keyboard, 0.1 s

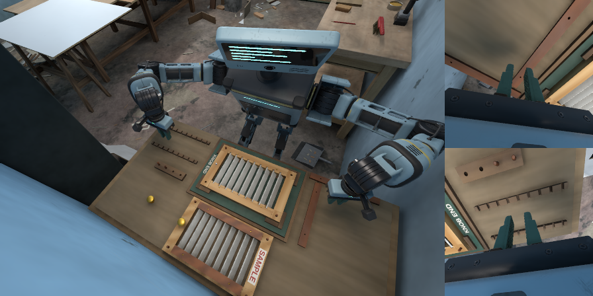R -285 668 519, 0 100 0, -87 0 49, 20. L 349 695 228, 0 100 0, -99 0 11, 20. Base. Camera 1675, -5 83 55, 100 6 0

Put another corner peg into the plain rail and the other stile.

B 0 -5 3.1
